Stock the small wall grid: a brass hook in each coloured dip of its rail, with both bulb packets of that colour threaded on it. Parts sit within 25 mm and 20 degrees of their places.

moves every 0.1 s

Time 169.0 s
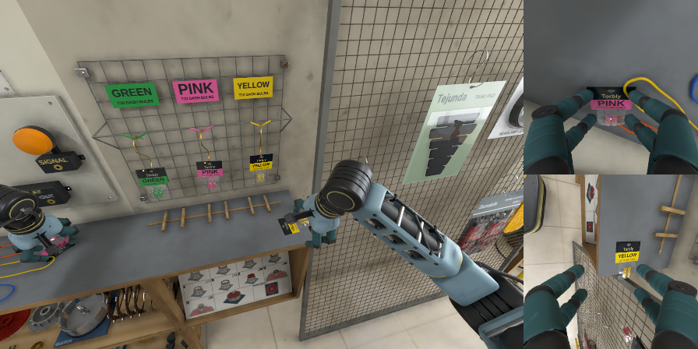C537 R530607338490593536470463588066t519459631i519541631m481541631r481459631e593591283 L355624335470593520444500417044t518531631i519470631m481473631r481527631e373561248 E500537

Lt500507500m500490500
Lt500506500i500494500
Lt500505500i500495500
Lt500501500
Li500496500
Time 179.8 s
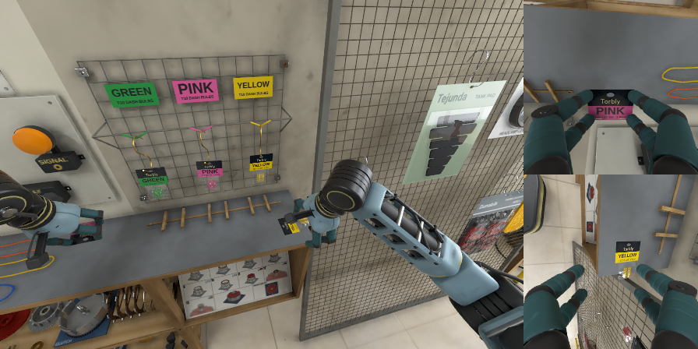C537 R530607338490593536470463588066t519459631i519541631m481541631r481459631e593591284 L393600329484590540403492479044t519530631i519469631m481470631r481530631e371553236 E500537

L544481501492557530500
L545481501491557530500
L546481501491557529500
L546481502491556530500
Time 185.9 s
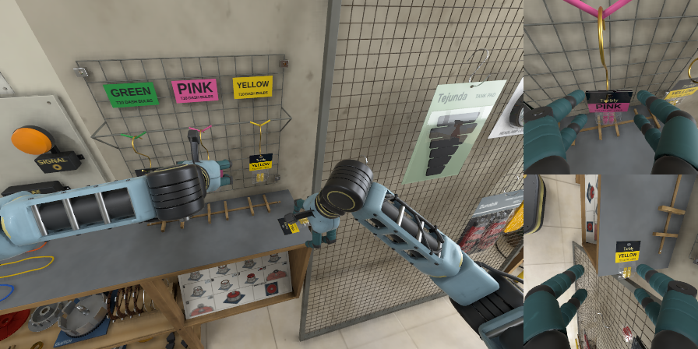C537 R530607338490593536470463588066t519459631i519541631m481541631r481459631e593591283 L466575355495548588600501505066t519541631i519459631m481459631r481541631e395558288 E500537

hold
hold
hold
hold
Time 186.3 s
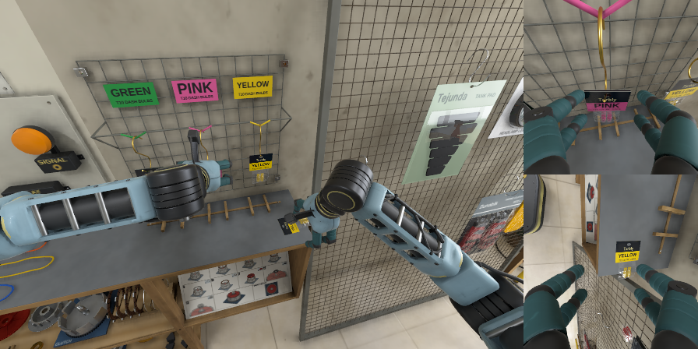C537 R530607338490593536470463588066t519459631i519541631m481541631r481459631e593591283 L466575355495548588600501505066t519541631i519459631m481459631r481541631e395558288 E500537

R499499500 L500498497
R495499506 L499495490
R489500513500501501500 L496491481498500499500
R482503523500501502500 L485487469490501497500
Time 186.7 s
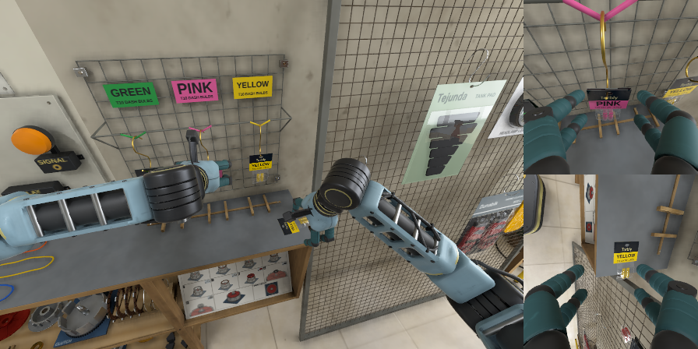C537 R528607340490593536470463588066t519459631i519541631m481541631r481459631e591591284 L465574353495548588600501505066t519541631i519459631m481459631r481541631e394558287 E500537

R477508530501501502500 L471486461480501495500
R479514528501501502500 L454489459469502494500
R484516522 L443494458462503494500
R491513512 L444494455460502495500
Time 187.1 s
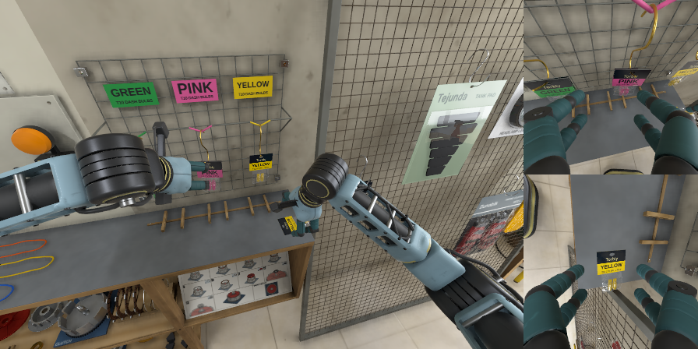C537 R522611348489593536472463589066t519459631i519541631m481541631r481459631e585591288 L453571341499570572600497504066t519541631i519459631m481459631r481541631e385554277 E500537

L452492451462501497500
L466491455470500500500
R501501500 L477492463478500502500
L488494476487500503500
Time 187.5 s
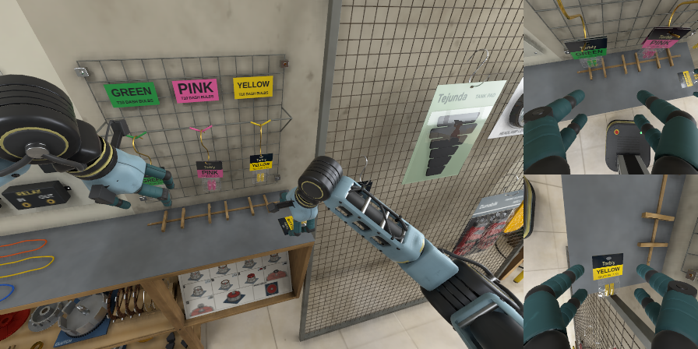C537 R521612350488592536472462588066t519459631i519541631m481541631r481459631e584592289 L440569326501590544600496505066t519541631i519459631m481459631r481541631e380552268 E500537

hold
hold
L500499498
L500500499499500500500
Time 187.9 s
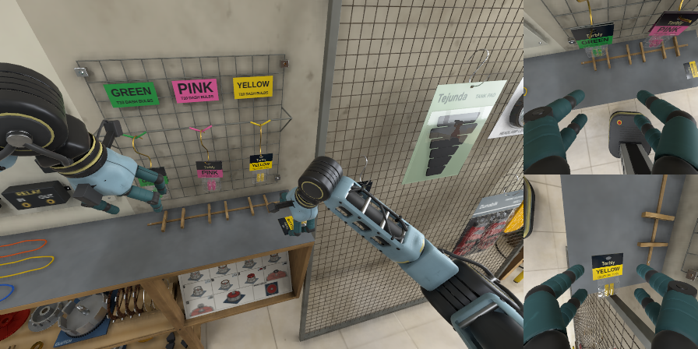C537 R521613350488592536472462588066t519459631i519541631m481541631r481459631e584592288 L439569323500592538600498505066t519541631i519459631m481459631r481541631e380551268 E500537

hold
hold
R500502501497500499500
R500505504492500498500 L501499499
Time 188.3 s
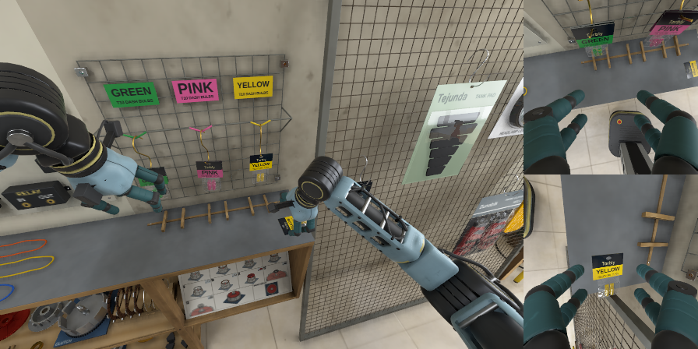C537 R521613350489593536472462588066t519459631i519541631m481541631r481459631e584592289 L439569323500593538600498505066t519541631i519459631m481459631r481541631e380551268 E500537

R498511508486500496500
R498516511482501494500
R497519511480501494500
R498520510480501494500
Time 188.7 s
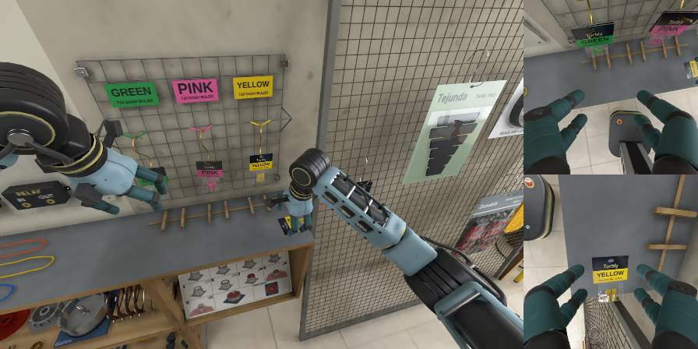C537 R520617353493597522471477593066t519459631i519541631m481541631r481459631e576589293 L439569323500593538600498505066t519541631i519459631m481459631r481541631e380551268 E500537

R498520508483501495500
R499519505487501496500
R499516503492501497500
R500512501496500498500
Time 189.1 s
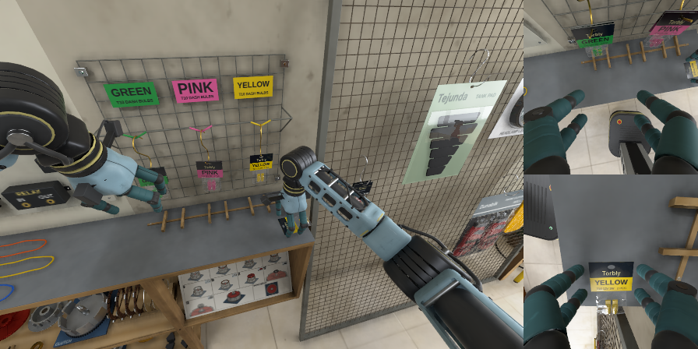C537 R520624355499600501472498596066t519459631i519541631m481541631r481459631e568586297 L439569323500593538600498505066t519541631i519459631m481459631r481541631e380551268 E500537

R501507500
hold
hold
Rt500506500i500494500m500494500r500506500
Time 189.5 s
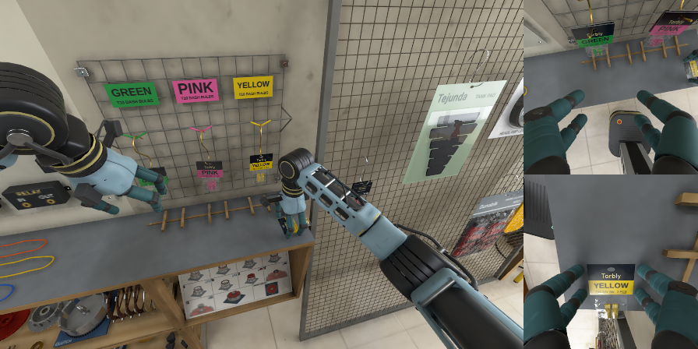C537 R520626356500600500472500596067t519459631i519541631m481541631r481459631e567586297 L439569323500593538600498505066t519541631i519459631m481459631r481541631e380551268 E500537

Rt500513500i500488500m500488500r500512500
Rm500488500
Rt500504500i500496500m500497500r500504500
Rt500504499i500493499m500493499r500507499
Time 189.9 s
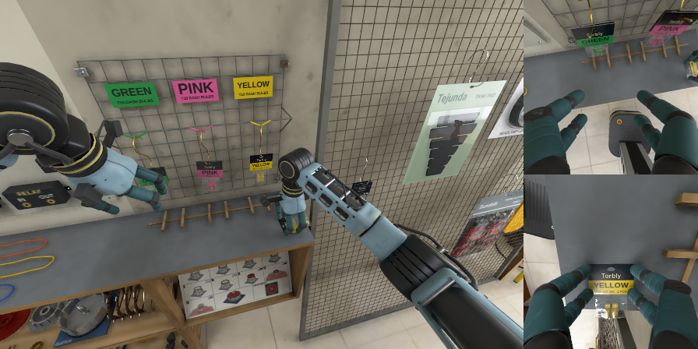C537 R520625356500600500472500596047t519469631i519533631m481531631r481468631e567586297 L439569323500593538600498505066t519541631i519459631m481459631r481541631e380551268 E500537

Rt500507499i500488498m500488498r500512498
Rt500509498i500485497m500485497r500515497
hold
hold
R501497498503500501500
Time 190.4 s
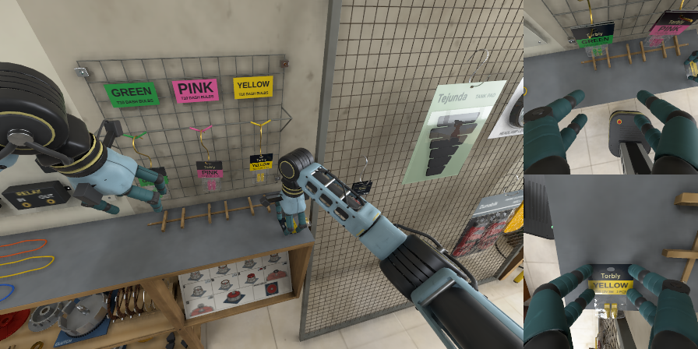C537 R520626356500600500472500596044t519470630i519530631m481530631r481470631e567586297 L439569323500593538600498505066t519541631i519459631m481459631r481541631e380551268 E500537

R501492497506500501500
R502483495511500503500
R503476492516500504500
R503467488521501506500
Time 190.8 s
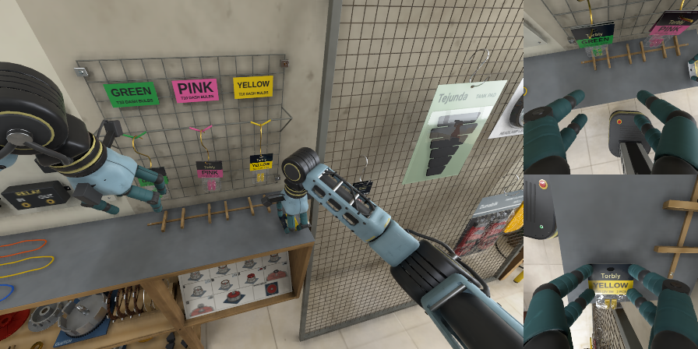C537 R520620354497599513472486595044t519470630i519530631m481530631r481470631e572588295 L439569323500593538600498505066t519541631i519459631m481459631r481541631e380551268 E500537

R503460485524504509500 L501499498
R500455483520514515500
R496451483514524522500e518509487
R491451485505533529500e505509492
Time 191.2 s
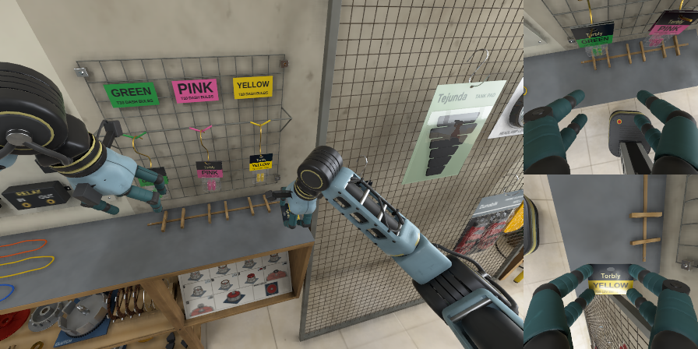C537 R519606350485592536492463592044t519470630i519530631m481530631r481470631e581591290 L439569323500593538600498505066t519541631i519459631m481459631r481541631e379551268 E500537

R487452487498539534500e495510495
R485454488494543537500e490509498
R482454488494544538500e490505500
R479455489498544536500e488506501
